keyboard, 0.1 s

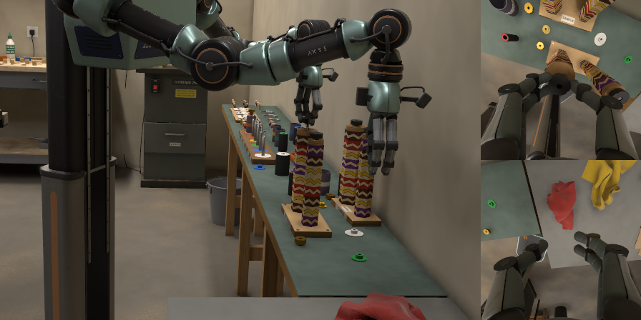R 257 269 1113, 0 100 0, 1 0 -100, 40, tips 0 -29 145, 12 28 147, -12 28 147. L 204 307 1748, 1 100 0, 35 0 -94, 25, tips 0 21 145, 12 -22 146, -12 -21 146. Base. Camera 594, 1 24 97, 100 -5 0

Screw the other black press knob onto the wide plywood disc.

L> f2 x15
